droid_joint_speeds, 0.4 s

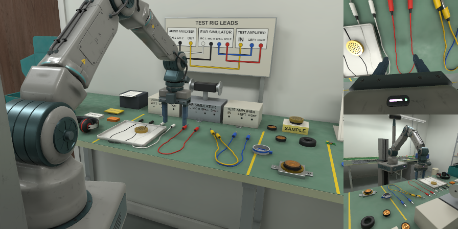R joints 11 45 -15 84 12 53 -9, 613 -210 83, 0 -1 -100, -34 -94 1, 69. Torso joints 543. Camera -397 -279 430, 95 8 -30, 8 -100 1

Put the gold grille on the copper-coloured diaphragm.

[-0.34, 0.13, 0.02, -0.24, -0.01, 0.10, 0.40, 0.38, 0.000]
